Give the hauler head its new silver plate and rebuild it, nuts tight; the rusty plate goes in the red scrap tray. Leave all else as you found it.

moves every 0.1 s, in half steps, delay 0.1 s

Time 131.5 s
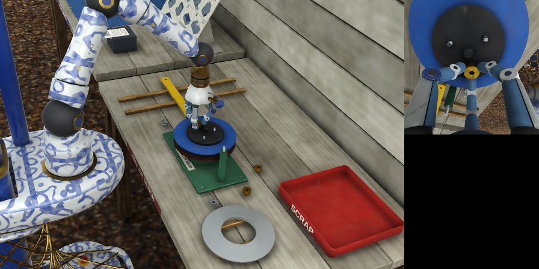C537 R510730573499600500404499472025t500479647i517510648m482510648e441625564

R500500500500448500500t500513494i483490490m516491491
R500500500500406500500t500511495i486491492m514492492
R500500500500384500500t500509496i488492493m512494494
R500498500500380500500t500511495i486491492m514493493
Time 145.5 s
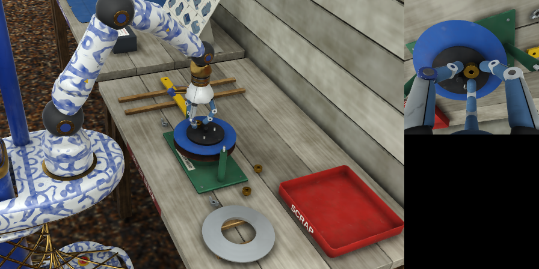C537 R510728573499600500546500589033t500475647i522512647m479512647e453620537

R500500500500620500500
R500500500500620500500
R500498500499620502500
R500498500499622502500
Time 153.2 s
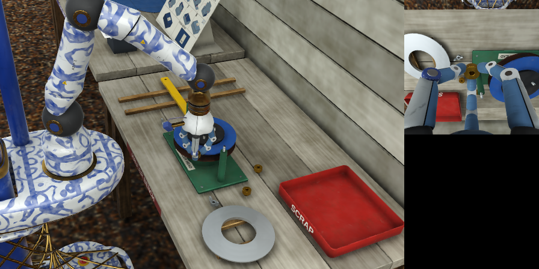C537 R509718517500600501519499598022t500481646i517510647m484510646e440613518

R500592467498580499500
R500604487498564499500
R499604497500552500500
R500598500500546500500
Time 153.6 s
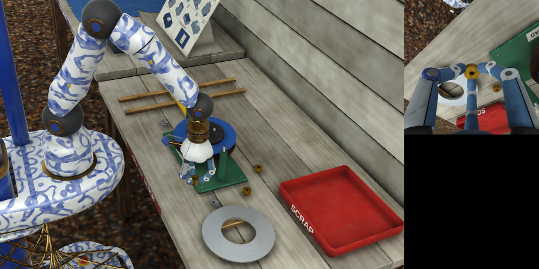C537 R509736509499600500571500571022t500481646i517510647m484510646e451618516

R499578502498538499500
R499558502498528499500
R499542502501520498500
R499532502501514498500
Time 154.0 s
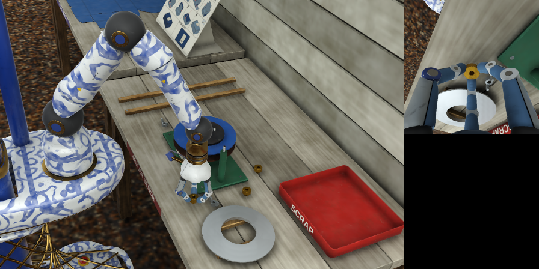C537 R509754509499600500588501548022t500481646i517510647m484510646e463625516

R497518501500508500500
Rt501508497i487493494m509495496
Rt501509496m510494495
Rt501510496i485492493m512493494
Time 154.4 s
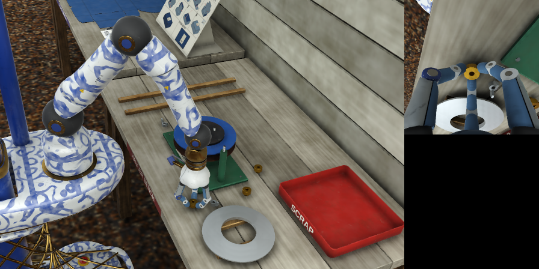C537 R509758509499600500591500541022t500481646i517510646m484510646e466627516

R500500500500500500500t501511495i484490492m514492493
hold
hold
hold
R500500500500500500500
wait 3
Rt501511495i485491492m513493493
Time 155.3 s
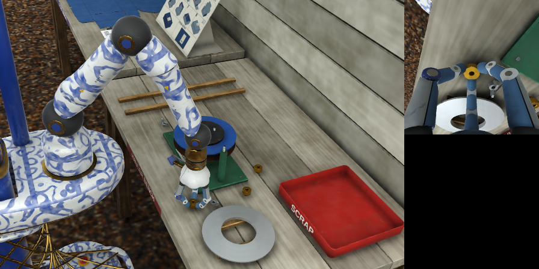C537 R509758509500600500591500540022t500481646i517510646m484509646e466627516

R500500500500496500500t500505498i492496497m506496497
R500502500500494500500t500499500i500500501m500500501
Ri501500500m499501500
R499494502500496500500t500499500i501501500m499501500
R499458502500500500500t500498500i502501499m498501499
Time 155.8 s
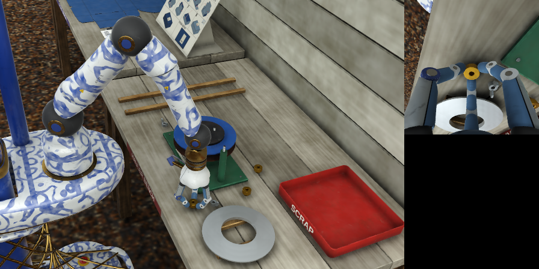C537 R509758509500600500591500542025t500479646i518511647m482510647e466627516

R500418500500504500500t500497500i503501500m497501500
R500396500t500495500i505502500m495503500
R500392500
R500392504
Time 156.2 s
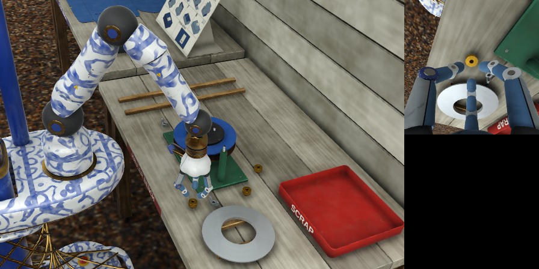C537 R509741509500600500591500541034t500475646i522512647m479512646e452618518

R501396516t500499500
R507416547
R511442578
R515470597
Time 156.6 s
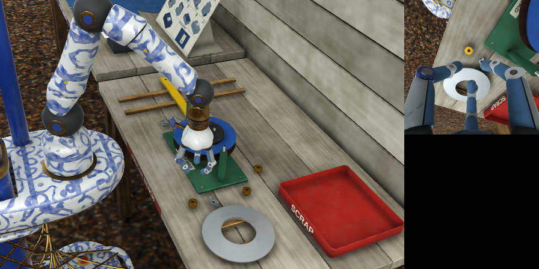C537 R510723514500600500591500541037t500474646i524513647m477513646e443614520

R515488606
R514496608
R513498610
R514500608
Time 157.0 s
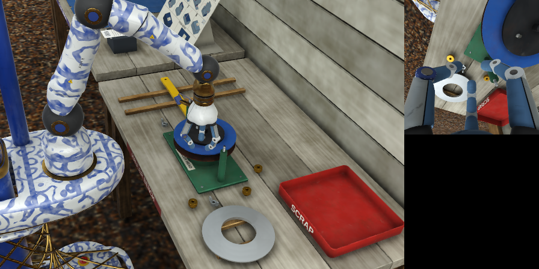C537 R512719535500600499591501541037t500473646i524513647m477513646e443615525

R514500608
R513502601
R511504591
R508510568
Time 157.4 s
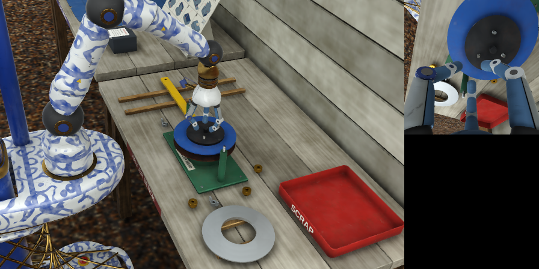C537 R515719558499600499591501541037t500473646i524513647m477513646e449617532

R506514545
R503510521
R499504506
hold
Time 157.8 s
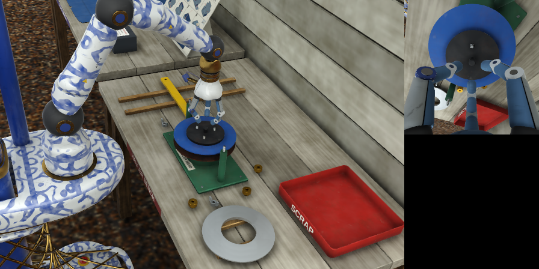C537 R517721568499600499591501542037t500473646i524513647m477513646e453620536

hold
hold
hold
R501528498t500504500i495498499m504498500
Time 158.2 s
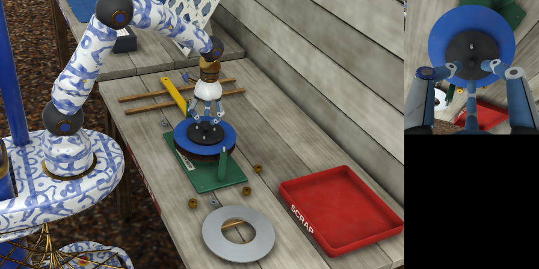C537 R516721568500600500591500542037t500473646i524513647m477513646e453620536

R503552499
R503554499t500499500i498500499m500499500
R500538500t500503499i494497498m505497498
R498520499t500502500i499499500m501499500
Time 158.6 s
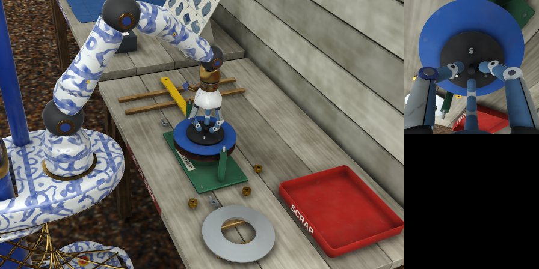C537 R517731568499600500591501541032t500475646i520512646m479512646e456622537

R500506500t500504499i496498499m505498499
Rt500508497i491495496m510495496
Rt500500501i501501501m499501501
Rt500499502i502501502m498501502
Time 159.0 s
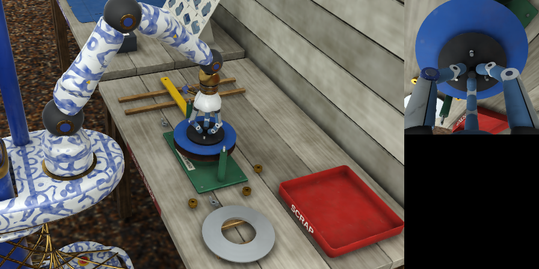C537 R517732568500600500591500541017t500482644i514508644m487508644e457623538

Rt500501502i505503503m499500503
Rt500504500m502498501
Rt500505500m504497500
Rt500505500i501500500m505497500
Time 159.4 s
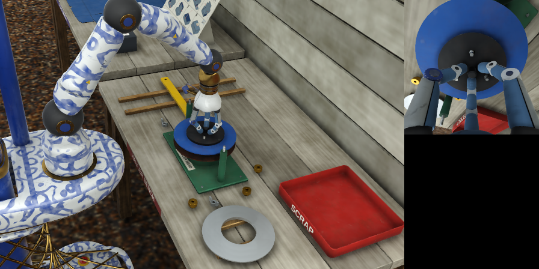C537 R517732568500600500591500542021t500483646i518511647m485508647e457623538

Rt500504500m505497500
Rt500505500m505497500
Rt500504498i494496497m507497496
Rt500511494i484491492m515492490
Rt500517489i477487486m523487482
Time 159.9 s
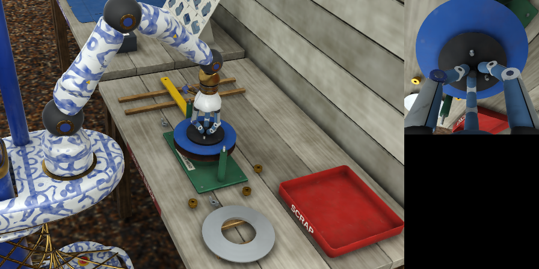C537 R517732568500600500591500541015t500487647i518510646m489507648e457623538

Rt500517489m522487483
Rt500519488i479488486m524486481
Rt500520487i477486484m526485479
Rt500523485i474485481m529484476
hold
R501494503
R501484503m528484476
R501470503
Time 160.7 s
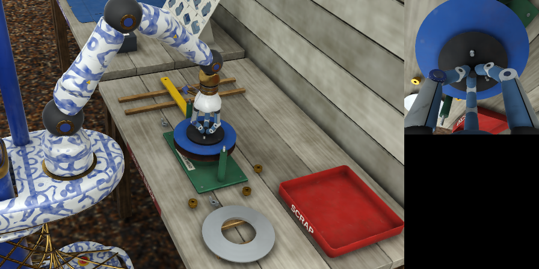C537 R517732568499600500591501541008t500489645i513507644m491505646e458623538

R503452508
R510446518
R527458547
R540476571t500521486i474483480
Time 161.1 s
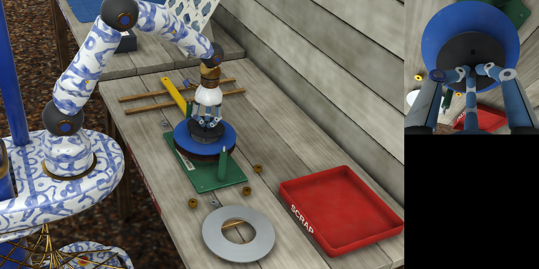C537 R518724571500600500591501541008t500490645i513508645m490504645e456622539

R548488588
R548486588
R548488588
R549492589
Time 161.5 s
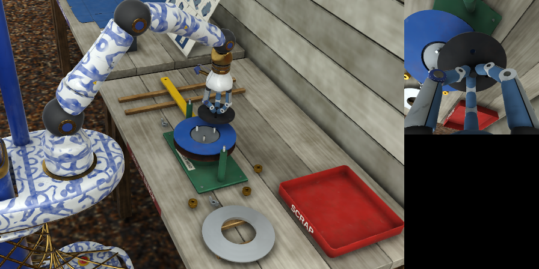C537 R527723587499600499591501541008t500490645i513508645m491504645e464629546

R549496589
R548498588
R542516577i474483479m528486477
R533540562
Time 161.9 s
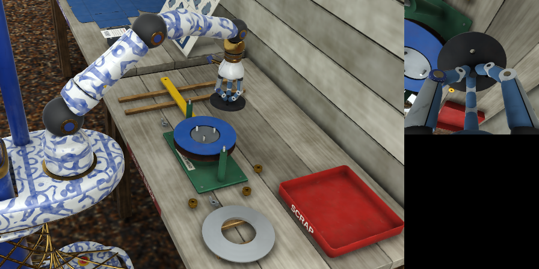C537 R538723607499600499591502541008t500490645i513508645m491504645e475649561

R521568536
R508586512
R501592498
R499588497
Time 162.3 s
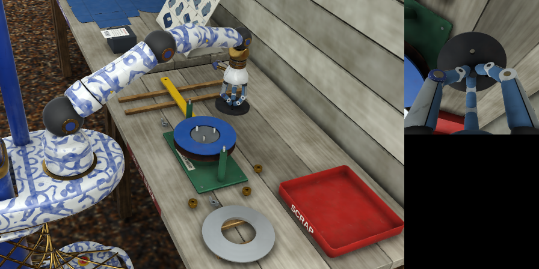C537 R541740614499600499591501541008t500490645i514508645m491504645e480660565

R501570498
R501550498
R501534498
R498526499
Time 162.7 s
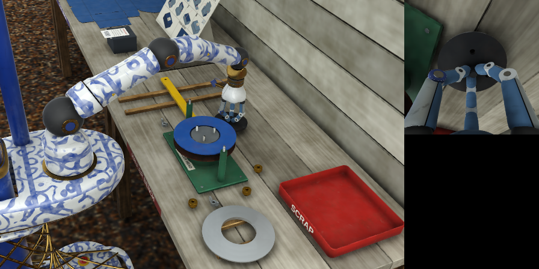C537 R542754614499600499591501541008t500490645i514508645m491504645e481665566

R498514499
hold
hold
hold
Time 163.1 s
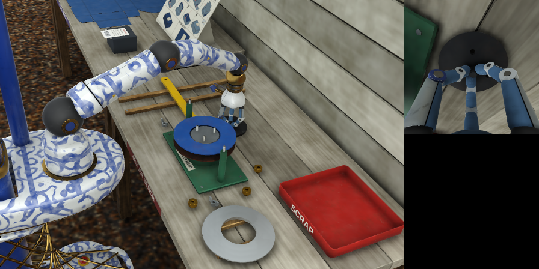C537 R542758614500600500591500541008t500490645i514507644m491504645e482667567

hold
R498492499
hold
Ri473483478m528486478
hold
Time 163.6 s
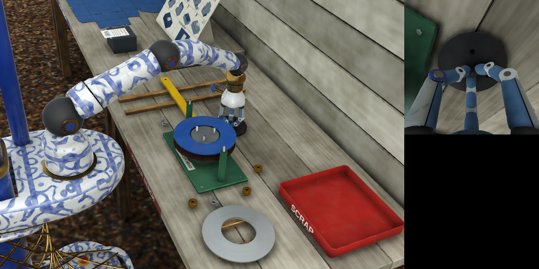C537 R541758614500600500591500541008t500490645i514507644m491504645e482666567

hold
R498498499500498500500t500511494i485490491m515493491
Rt500501500i499500500m501500500
R500496500500498500500t500499500i501500500m499500500
R500490500500498500500t500499500i501501500m499501500
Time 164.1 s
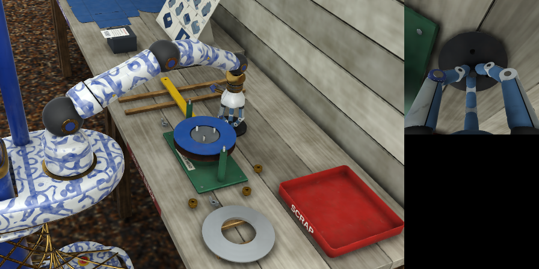C537 R541758614500600500591500542011t500488646i515508645m489505646e482666567

R500460500500500500500t500499499i501500499m499501499
R499426497500504500500t500498499i502501499m499501499
R499406497t500493500i505503501m494504500
R500402500t500493501i504503502m493505501
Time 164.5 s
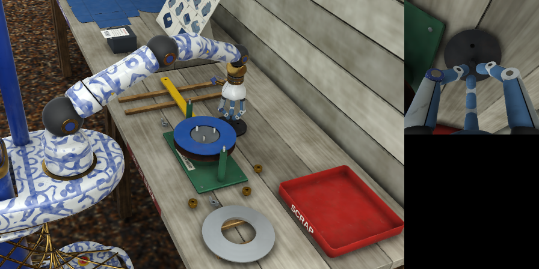C537 R541747614500600500591500541015t500486645i517509644m488506645e480662566

R499402502t500494501i502501502
R498404499i500500501
R500410500
R500424500
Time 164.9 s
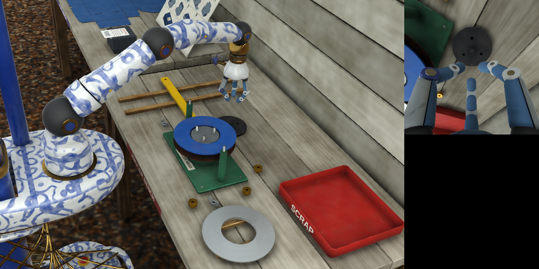C537 R541726614500600500591500541027t500478646i519511647m482510646e477655564

R500442500
R501458498
R501476498
R500492500
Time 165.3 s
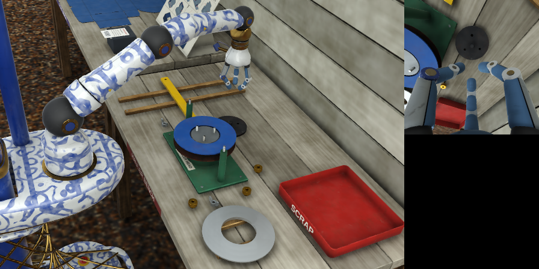C537 R542715614500600500591500541027t500478646i519511646m481511646e477654564

hold
hold
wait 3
R500502500
hold
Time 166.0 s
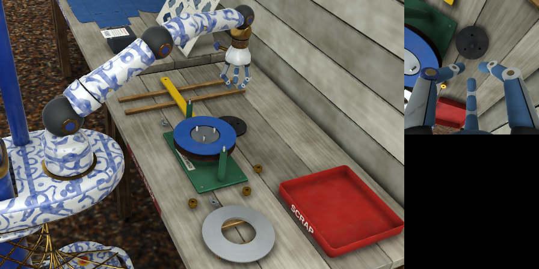C537 R542715614500600500591500541027t500478646i519511646m481511646e477655564

hold
hold
B498498500
B491493500
B481485500
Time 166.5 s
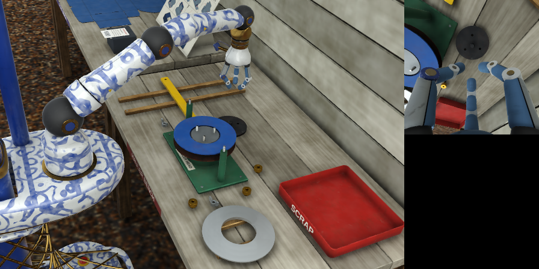C537 R541715613500600500591500541027t500478646i519511646m481511646e477655564

B472477500
B465471500
B461468499
B459467499
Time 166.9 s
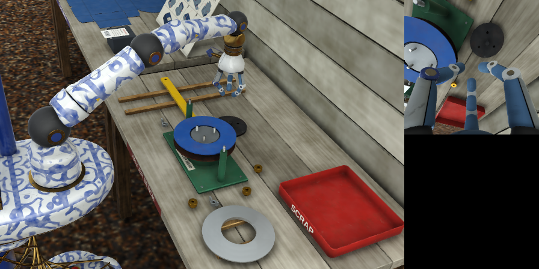C537 R534715599500600500591500541027t500478646i519511646m481511646e471655552

B461468500
B465471500
B472477500
B480484500
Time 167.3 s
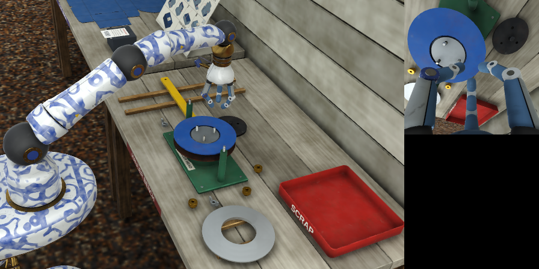C537 R525715580500600500591500541027t500478646i519511646m481511646e461655533

B489492500
hold
hold
hold
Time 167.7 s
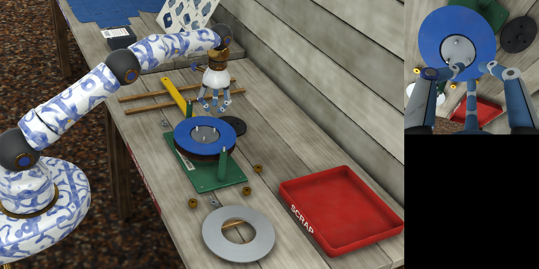C537 R523715576500600500591500541027t500478646i519511646m481511646e458655527

hold
hold
hold
R459496494479474484500t500496500i503502500m496503500
R417492488457446469500t500490500i508505500m491505500
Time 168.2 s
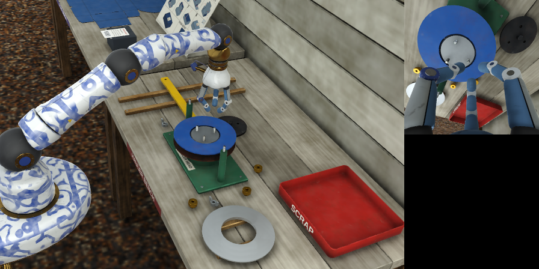C537 R522715575501600498591500542028t500478646i519511646m481511646e458655527

R393484488445434466500t500485500i513508500m487508500
R400490487438434472500t500483500i515509500m485509500
R408496484434434476500t500483500i516509500m484509500
R408498484430436479500t500483500i516509500m484509500
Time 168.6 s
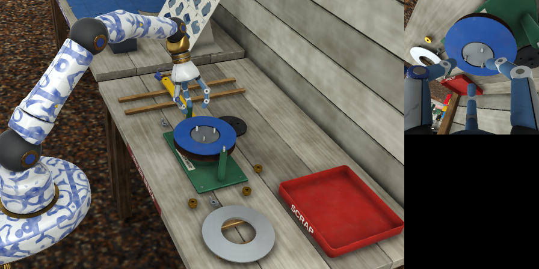C537 R503713572531589468562507578062t500460646i533519647m467519647e436636530

R418504482428436480500t500483500i516509500m484509500
R431512482428438480500t500482500i516509500m484509500
R444520479429438478500t500482500i516509500m484509500
R453524478432440475500t500483500i516509500m484509500
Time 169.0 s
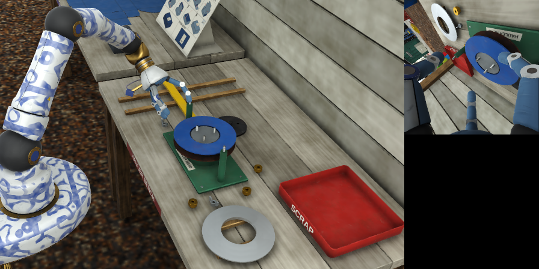C537 R488714567563560451525544586107t500438647i553530647m447531647e420632536

R462528478437440475500t500485500i516509499m485509499
R471530478441442475500t500489500
R476532476443440476500
R482532476442440478500i501501500e474528532
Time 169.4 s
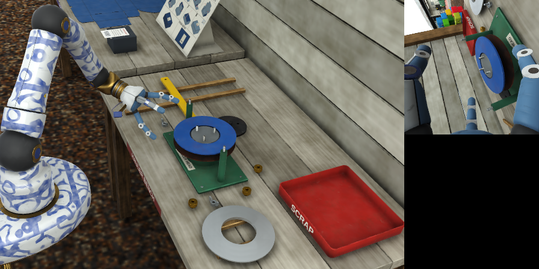C537 R481719563590526466502577564142t500419647i571541646m430541646e410634542

R488532477438438481500e483530532
R497532479437436484500
R503530479437434484500
R504528482441438484500
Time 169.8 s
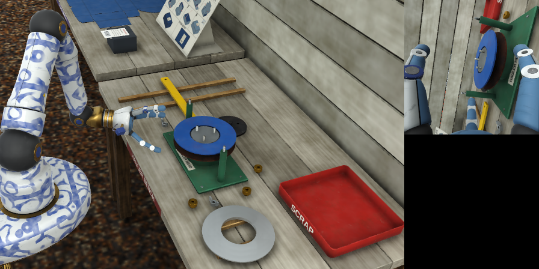C537 R480725560600505505494597522142t500418647i571541646m429541646e405640549

R502520490462462491500
R499508497486486498500
hold
hold
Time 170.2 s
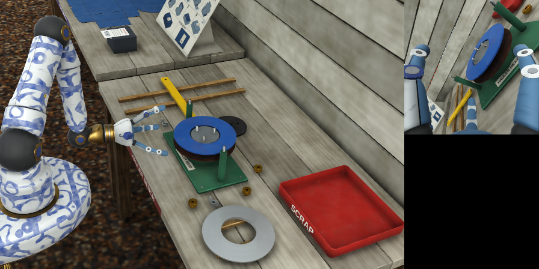C537 R480728558596504527497600498142t500418647i571541646m429541646e406647554

R502500501
hold
R520506505501500498500
R555516514
R570520519501500498500
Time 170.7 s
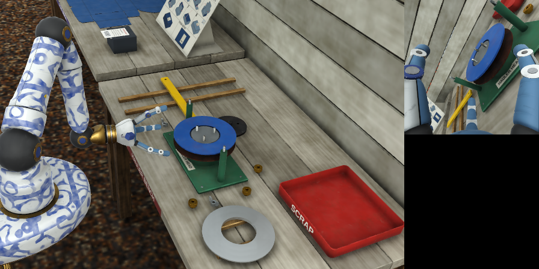C537 R483729559596503527497600499142t500418647i571541646m429541646e407648554

R561514515501500498500
R545506512
R537500510501500498500
R533500509
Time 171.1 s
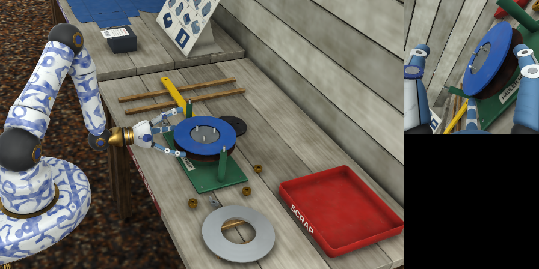C537 R495732563596501527499600499142t500418647i571541646m429541646e414653556

R532500508
R531500510501498498500
R530498507502498496500
R531498510503500493500
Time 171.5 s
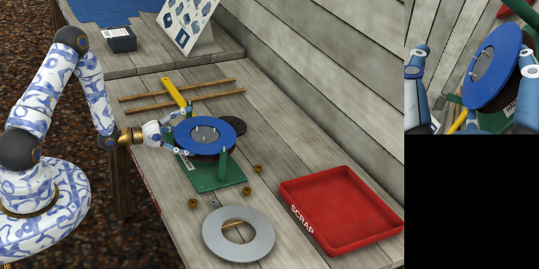C537 R502732565596500527500600500142t500418647i571541646m429541646e418654556

R532496508502500490500
R524496505502500490500m500499501
R514496504
Ri498498502
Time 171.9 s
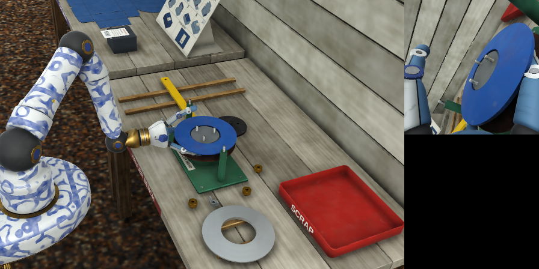C537 R507732566596493527507600502142t500418647i573543645m428543645e420659557

Ri497498502m502497502
Ri496497502
Rt500507500
Rt500522505m503498502
Rt500547507i498498502
Rt500548503m503497502
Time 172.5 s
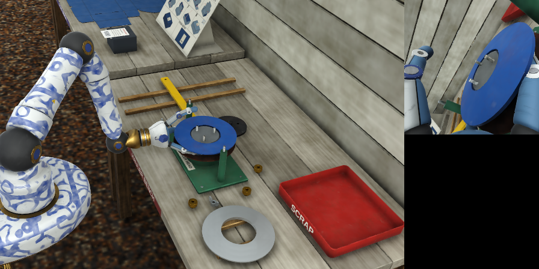C537 R507732566596493527507600502142t500427648i572542646m427542646e421659557

Rt500551492
Rt500550479
Rt500544471i497498501
Rt500534465m502498501
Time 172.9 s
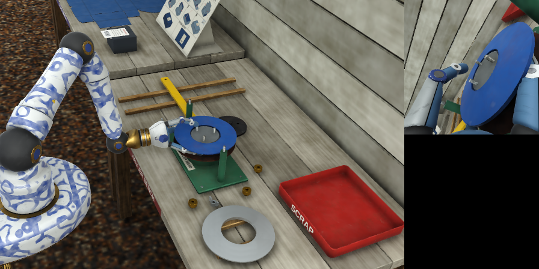C537 R507732566596493527507600502100t500493644i573542646m427542646e421660557

Rt500519468
Rt500512467
Rt500514457i499497502
hold
